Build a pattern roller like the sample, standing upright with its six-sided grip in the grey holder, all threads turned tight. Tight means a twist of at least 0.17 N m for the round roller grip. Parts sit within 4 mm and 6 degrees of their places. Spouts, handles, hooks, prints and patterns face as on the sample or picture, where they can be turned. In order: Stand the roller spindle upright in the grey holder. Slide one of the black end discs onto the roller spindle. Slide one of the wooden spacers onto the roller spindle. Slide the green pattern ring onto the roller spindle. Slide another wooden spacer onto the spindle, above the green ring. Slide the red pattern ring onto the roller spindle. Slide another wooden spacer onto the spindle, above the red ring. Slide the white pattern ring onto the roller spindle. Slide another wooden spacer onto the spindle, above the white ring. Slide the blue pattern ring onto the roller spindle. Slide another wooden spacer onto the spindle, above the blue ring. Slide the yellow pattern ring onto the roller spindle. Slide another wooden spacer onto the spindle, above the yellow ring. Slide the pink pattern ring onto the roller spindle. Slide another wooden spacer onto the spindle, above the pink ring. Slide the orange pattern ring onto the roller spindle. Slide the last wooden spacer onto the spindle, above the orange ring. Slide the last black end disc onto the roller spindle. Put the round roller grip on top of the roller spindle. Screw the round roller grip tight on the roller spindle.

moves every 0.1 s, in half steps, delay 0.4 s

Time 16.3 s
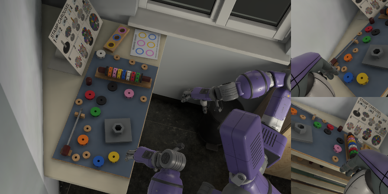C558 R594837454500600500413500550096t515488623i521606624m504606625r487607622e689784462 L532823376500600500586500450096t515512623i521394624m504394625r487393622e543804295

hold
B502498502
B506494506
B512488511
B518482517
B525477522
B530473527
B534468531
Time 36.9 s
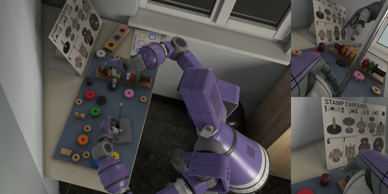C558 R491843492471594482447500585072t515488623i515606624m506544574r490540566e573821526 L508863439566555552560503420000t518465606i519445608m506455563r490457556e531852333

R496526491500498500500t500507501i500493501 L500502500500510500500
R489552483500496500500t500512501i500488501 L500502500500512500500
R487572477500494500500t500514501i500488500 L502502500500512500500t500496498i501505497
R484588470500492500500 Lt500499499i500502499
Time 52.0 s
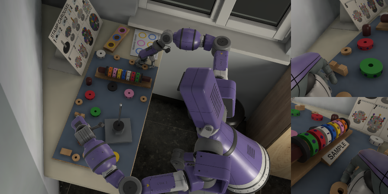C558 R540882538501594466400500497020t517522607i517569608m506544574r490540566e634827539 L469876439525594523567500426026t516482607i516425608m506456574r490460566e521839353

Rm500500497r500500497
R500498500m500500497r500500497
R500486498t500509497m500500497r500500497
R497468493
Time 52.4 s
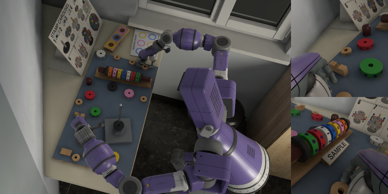C558 R540882538501594466400500497018t517523606i517569607m506544571r490540563e634827539 L469876439525594523567500426026t516482607i516425608m506456574r490460566e521839353

R490446471m500500497r500501497
R481432447
R475430427m500500497
R471434416m500501498r500501499
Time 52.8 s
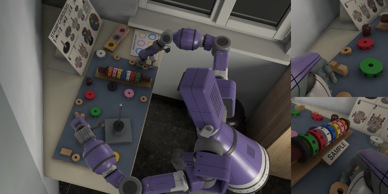C558 R540880538501594466400500497018t517523607i518568608m506544567r490540559e635827539 L469876439525594523567500426026t516482607i516425608m506456574r490460566e521839353

R472436412
R472438412
R470436412
R469436414
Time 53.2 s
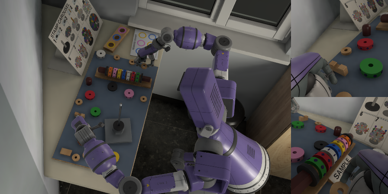C558 R536867527501594466400500497018t517523607i518568608m506544564r490541557e633826539 L469876438525594523567500426026t516482607i516425608m506456574r490460566e521839353

R471438414e436496505 Le500500498
R470436410
R470436412
R470436410
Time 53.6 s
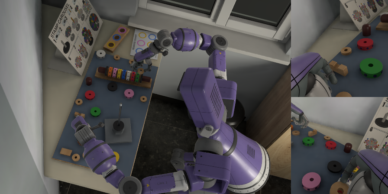C558 R531854509501594466400500497019t517523607i518568608m506545563r490542556e624827540 L469876438525594523567500426026t516482607i516425608m506456574r490460566e521839353

R471436414498500500500
R472436412e410470481
R470436412e409462474
R470438412e413456465
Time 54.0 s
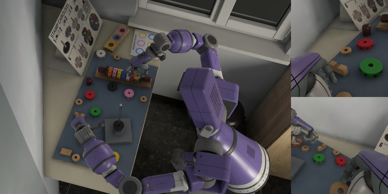C558 R525841491501594466400500497019t517523607i518568608m506545563r490542556e608825540 L469876438525594523567500426026t516482607i516425608m506456574r490460566e521839353

R471438414
R472436412
R470438410
R470444412
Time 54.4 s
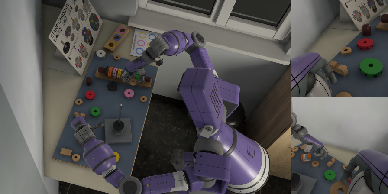C558 R519828473501594466400500497019t517523607i518568608m506545563r490542556e590818534 L469876438525594523567500426026t516482607i516425608m506456574r490460566e521839353

R470460410
R471480416e451462444
R478496432e464476458
R484502452
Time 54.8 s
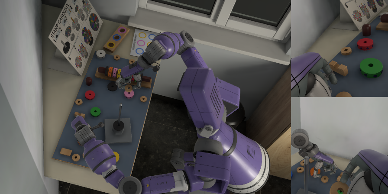C558 R513815454502594466400500496019t517523607i518568608m506545563r490542556e573808523 L469876439525594523567500426026t516482607i516425608m506456574r490460566e521839353

R492504478
hold
R500500500
hold
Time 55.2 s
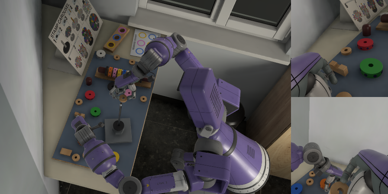C558 R508811439501594466400500497019t517523607i518568608m506545563r490542556e565803513 L469876438525594523567500426026t516482607i516425608m506456574r490460566e521839353

hold
R498504502
R498508502
R498510502
R498512500
R500512500
